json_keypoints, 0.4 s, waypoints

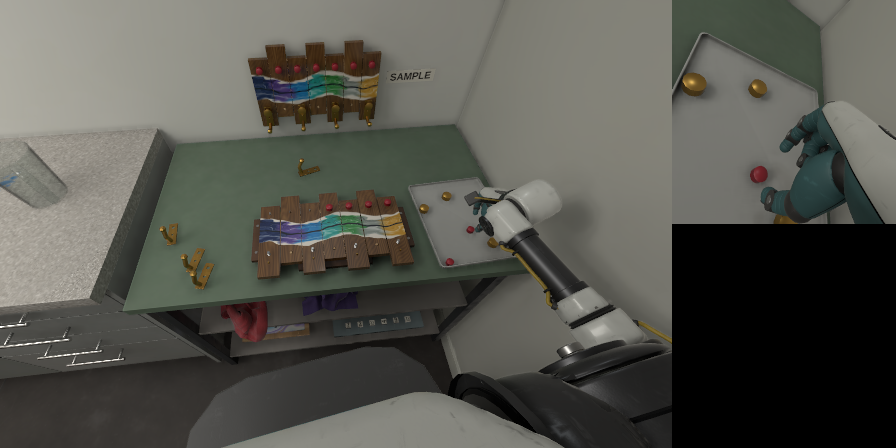R 427 -499 59, 0 0 -100, 92 -38 0, 26, tips 15 19 125, 16 75 126, 7 44 74, -10 40 66, -21 39 60. Base. Head -14 54. Camera 62 -23 685, 57 -14 -81, -24 -97 0
{"arm": {"points": [426.4, -499.0, 179.5, 405.5, -490.5, 59.4, 447.8, -507.9, 59.5], "thumb": [15.3, 18.8, 124.7], "index": [15.5, 75.5, 125.5], "middle": [6.6, 43.8, 73.8], "ring": [-9.8, 40.1, 65.8], "little": [-21.0, 38.8, 59.6]}, "base": [0.0, 0.0, 0.000], "head": [-0.239, 0.941]}

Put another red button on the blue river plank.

{"arm": {"points": [426.8, -498.5, 167.1, 409.3, -491.7, 47.1, 444.4, -506.1, 47.2], "thumb": [15.3, 24.8, 124.7], "index": [15.5, 70.5, 125.5], "middle": [6.6, 43.8, 73.9], "ring": [-9.9, 40.1, 65.5], "little": [-20.8, 39.2, 59.4]}, "base": [-0.1, 0.0, 0.000], "head": [-0.241, 0.941]}
